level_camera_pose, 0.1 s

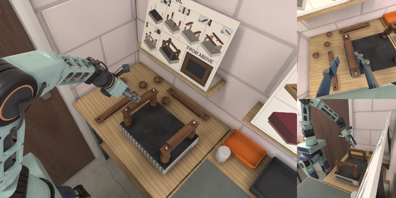R -79 686 567, 40 85 35, 68 -2 -74, 58. Base. Camera 924, 0 79 62, 100 1 0
R480671392540585535568498426058 B500500500

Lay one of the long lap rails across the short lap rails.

R470675396541583537568498427058
